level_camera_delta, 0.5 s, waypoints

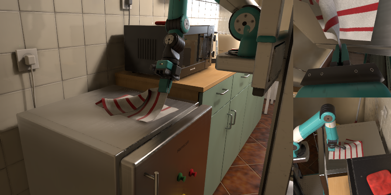R 68 248 863, -21 89 -41, 65 44 62, 3. Camera 339, 0 31 95, 100 -1 0

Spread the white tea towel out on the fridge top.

R512535506506500499502
